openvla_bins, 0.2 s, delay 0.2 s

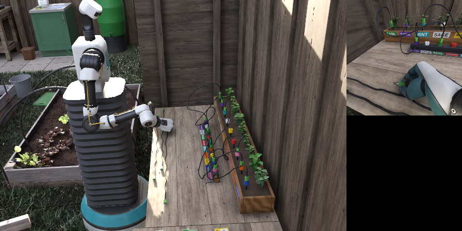R -35 73 2117, 4 37 93, 100 -6 -2, 0, tips 15 36 124, 16 58 125, 7 44 67, -10 40 59, -21 40 54. Base. Camera 1066, -6 -88 -47

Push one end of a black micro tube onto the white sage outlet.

128 109 118 127 127 127 0 128 128 128 128 128 128 128 128 127 128 128 128 128 128 127 128 128 128
